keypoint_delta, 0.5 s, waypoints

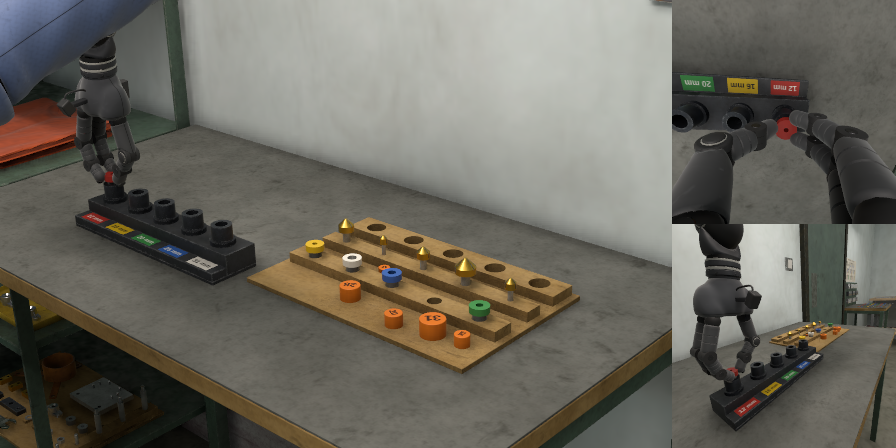R -413 657 1801, -2 100 8, -71 -7 70, 15, tips 0 -19 175, 15 16 177, -15 19 178. Camera 751, -2 39 92, 100 4 0

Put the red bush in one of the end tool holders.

R500504500490499510510501490t500506498i500495498m500493497
